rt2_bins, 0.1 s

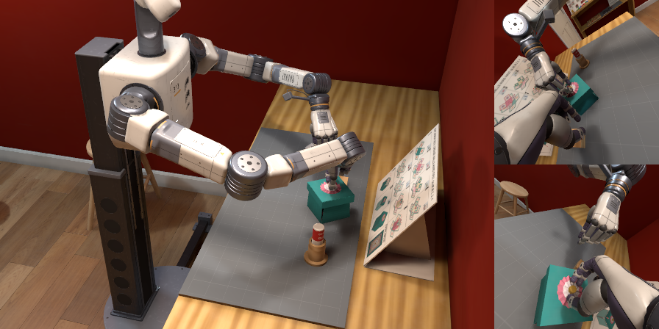R 583 46 122, -6 1 -100, -17 99 2, 22, tips 15 28 124, 24 65 125, 7 65 125, -10 41 66, -22 40 59. L 520 175 141, 0 0 -100, -42 91 0, 4, tips 15 -33 124, 15 -61 126, 6 -44 74, -10 -40 66, -21 -39 59. Base. Camera 676 -1386 1123, -20 81 -55, 97 25 1

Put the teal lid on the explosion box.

0 128 128 135 128 128 128 196 128 128 128 128 128 128 128 128 128 128 128 128 128 128 128 128 128 128 128 128 128 243 128 128 128 128 128 128 128 128 128 128 128 128 128 128 128 128 128 128
